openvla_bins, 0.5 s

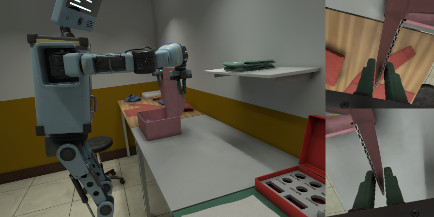R 107 -92 1140, 10 97 22, 95 -15 26, 16. L -13 -176 1530, 9 96 26, -95 16 -26, 16. Base. Camera 466, -10 -97 -24

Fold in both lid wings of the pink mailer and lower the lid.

128 128 128 128 128 128 36 128 128 127 128 128 128 30 128 128 128
